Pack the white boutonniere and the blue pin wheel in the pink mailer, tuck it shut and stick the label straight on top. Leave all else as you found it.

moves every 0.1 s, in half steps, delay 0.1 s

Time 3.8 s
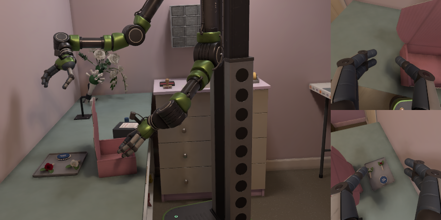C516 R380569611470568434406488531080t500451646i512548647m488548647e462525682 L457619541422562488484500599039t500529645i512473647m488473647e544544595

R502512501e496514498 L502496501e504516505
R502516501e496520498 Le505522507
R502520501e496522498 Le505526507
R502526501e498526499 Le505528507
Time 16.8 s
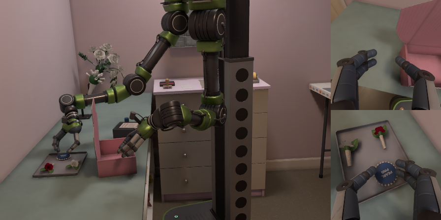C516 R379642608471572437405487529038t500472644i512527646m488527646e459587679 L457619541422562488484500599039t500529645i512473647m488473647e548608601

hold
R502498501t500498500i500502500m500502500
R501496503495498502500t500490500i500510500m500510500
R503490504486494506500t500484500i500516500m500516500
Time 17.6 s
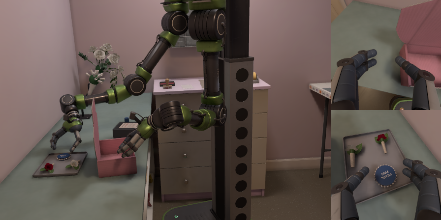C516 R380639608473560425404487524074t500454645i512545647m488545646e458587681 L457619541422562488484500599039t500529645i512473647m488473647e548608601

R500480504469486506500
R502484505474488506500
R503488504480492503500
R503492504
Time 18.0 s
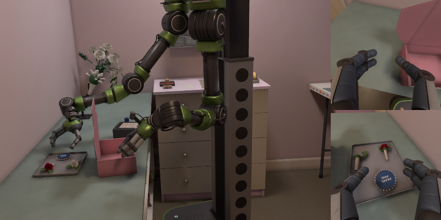C516 R380636609477547415403487519075t500454645i512545647m488545646e456585683 L457619541422562488484500599039t500529645i512473647m488473647e548608601

hold
R502498501499498502500
R502498501
hold
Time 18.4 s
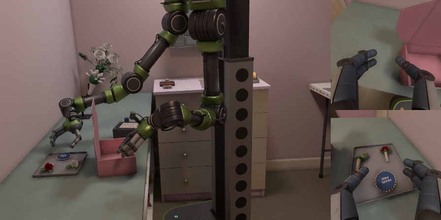C516 R380636609478545414403486518075t500454645i512545647m488545646e455585683 L457619541422562488484500599039t500529645i512473647m488473647e548608601

hold
R502500501 L502500501
R502512501e498512499 L502512501e499514497
R502528501e498528499 L502528501e499530497
R502546501e498544499 L502546501e500546500
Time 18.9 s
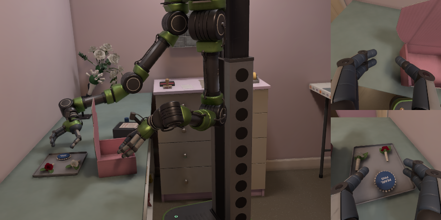C516 R380637609478545414403486518075t500454645i512545647m488545646e455585683 L457620541422562488484500599039t500529645i512473647m488473647e548608601

R502554501e498550499 L502554501e500554500
R502550501e498554499 L502550501e499554497
R502536501e500542500 L502536501e499542497
hold
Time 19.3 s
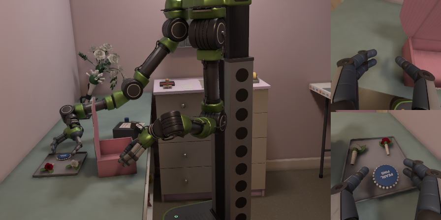C516 R380646609478545414403486518075t500454645i512545647m488545646e455593683 L457629541422562488484500599039t500529645i512473647m488473647e548616601

hold
hold
hold
R504508502t500502500i500499500m500499500
R504514502501500498500t500505500i500496500m500496500
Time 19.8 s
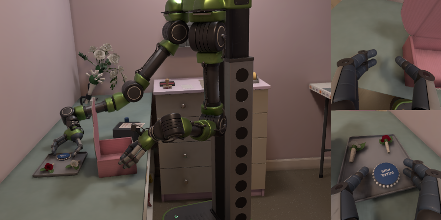C516 R380647609478545414403486518075t500454645i512545647m488545646e455596683 L457630541422562487484500599039t500529645i512473647m488473647e548619601

Rt500508500i500492500m500492500
Rt500512500i500488500m500488500
R502502501t500512500i500488500m500488500
Rt500501500i500500499m500499500
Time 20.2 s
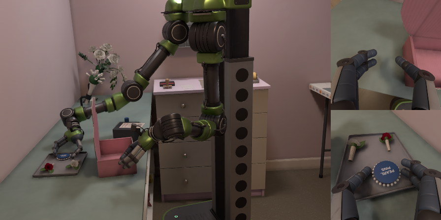C516 R380649609478546414402487518059t500462646i512536647m488538647e454596683 L457630541422562488484500599039t500529645i512473647m488473647e548619601

Rt500502500i500501500m500497500
Rt500505499i500500499m500494499
Rt500507499i500496500m500492499
hold
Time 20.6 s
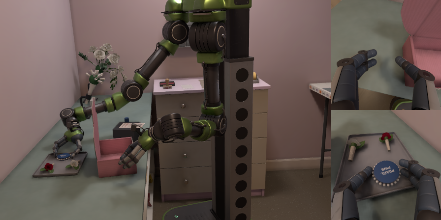C516 R380649609478546414402487518057t500463645i512535646m488539647e454595683 L457630541422562488484500599039t500529645i512473647m488473647e548619601

Rt500509499i500495500m500490499
Rm500489499
Rt500509499
Ri500498500m500488499
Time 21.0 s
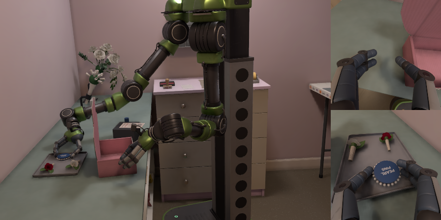C516 R380649609478546414402487518053t500464645i512529646m488539647e454595683 L457630541422562488484500599039t500529645i512473647m488473647e548619601

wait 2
R502496501
R502490501
R502482501
R502474501
R504468502
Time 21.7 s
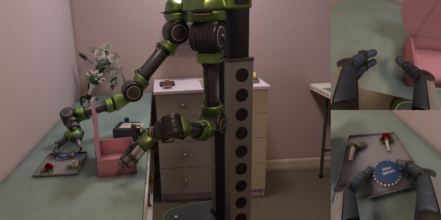C516 R380647609478546414402487518053t500464645i512528646m488539647e455596683 L457630541422562488484500599039t500529645i512473647m488473647e547619601

R502466501
R502472501
hold
hold
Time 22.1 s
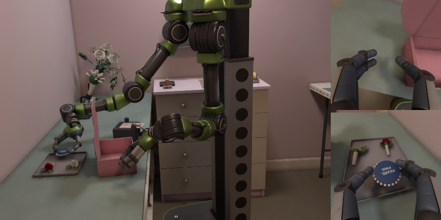C516 R380643609478546414402487518053t500464645i512528646m488539647e456597683 L457630541422562488484500599039t500529645i512473647m488473647e548619601

hold
hold
R502494501 L502494501
R502480501e500482500 L502482501e498482499
R502462501e500466500 L502464501e499466497
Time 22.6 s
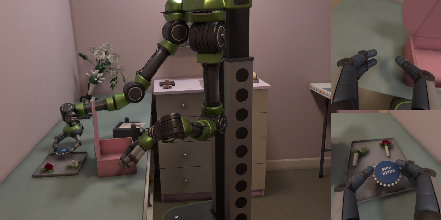C516 R380642609478546414402487518053t500464645i512528646m488539647e456597683 L457629541422562488484500599039t500529645i512473647m488473647e547619601

R502446501e500452500 L502448501e499452497
R504444502e500448500 L502444501e499448497
R504450502e498446499 L502450501e500448500
R502466501e496456498 L502466501e500460500
